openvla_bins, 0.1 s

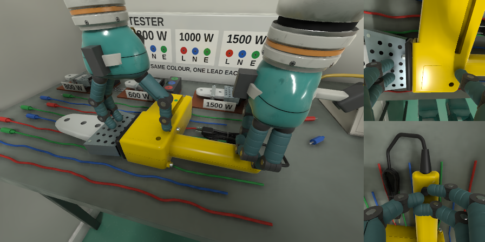R 108 47 237, 0 73 69, -22 67 -71, 0, tips 0 -9 134, 12 12 135, -12 -7 125. L -81 0 261, 7 77 63, 97 10 -23, 90, tips 0 55 146, 12 -53 147, -12 -53 147. Base. Head 14 40. Camera 245, 0 -77 -64

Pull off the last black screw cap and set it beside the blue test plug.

128 128 128 128 128 128 0 128 128 128 128 127 128 128 128 128 128 128 128 128 128 128 152 128 128 128 128 128 128 128 128 128 128 128 128 128 128
